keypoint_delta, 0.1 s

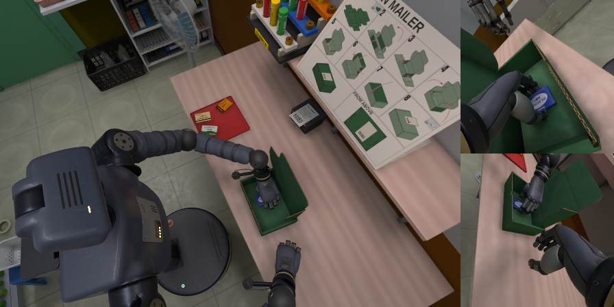R 120 957 13, 18 98 4, 17 -7 98, 29, tips 14 25 125, 21 69 125, 4 69 126, -13 70 122, -27 73 109. L 66 1058 243, 0 100 -1, -35 1 94, 46, tips 16 -15 124, 21 -76 125, 4 -76 125, -13 -75 121, -27 -73 109. Base. Camera 1926, -7 91 40, 100 7 0

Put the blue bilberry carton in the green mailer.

R500500500499500496501500505t500500500i500500500m500500500r500500500l500500500 L500501500504500487495500513t500499500i500500501m500501500r500501500l500500500 B500500500
